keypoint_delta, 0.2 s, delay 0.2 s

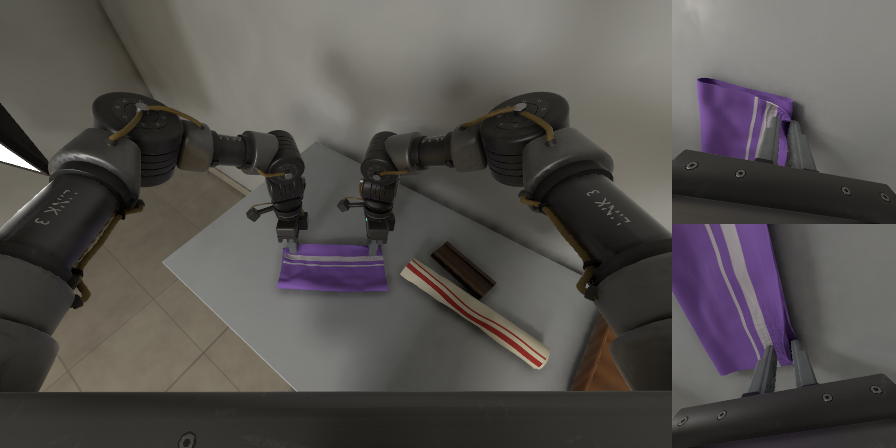R 100 649 390, 0 98 -19, 2 19 98, 20. L -116 648 393, 0 98 -19, 2 19 98, 12. Base. Head 0 54. Camera 672, 0 81 59, 100 0 0

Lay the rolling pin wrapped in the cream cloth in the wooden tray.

R509467510501506517501500518 L500473519503504539497499483 B500500500 E500499
